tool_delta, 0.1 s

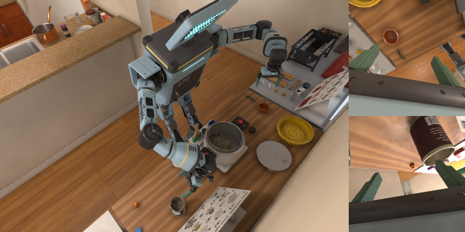R -32 1073 376, -64 74 -21, 14 -15 -98, 110. L 498 898 914, 0 100 0, -100 0 4, 107. Base. Camera 1209, -5 79 62, 100 7 0

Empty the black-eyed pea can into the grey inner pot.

R510518500478483471500 L500500500 B500500500
